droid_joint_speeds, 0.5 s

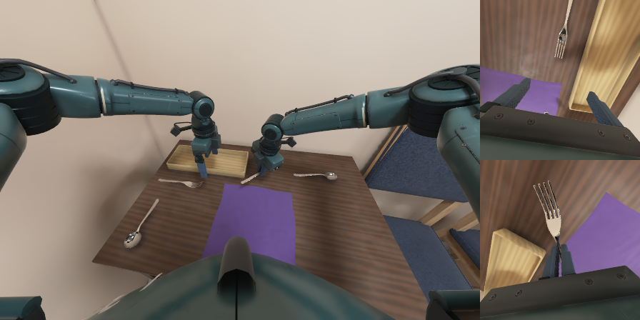R joints 102 20 -125 86 101 -54 -61, 523 -88 880, 12 8 -99, -84 -53 -14, 7. L joints 104 20 -118 81 108 -71 -47, 520 100 934, -1 0 -100, 98 -20 -1, 110. Torso joints 397. Base. Camera 112 -1 1329, 73 -1 -69, -1 -100 0

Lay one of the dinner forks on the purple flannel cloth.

[0.04, -0.09, -0.01, 0.55, -0.43, -0.09, 1.90, 1.00, 0.00, 0.00, 0.00, 0.00, 0.00, 0.00, 0.00, 0.00, 0.001, 0.000, 0.000, 0.000]
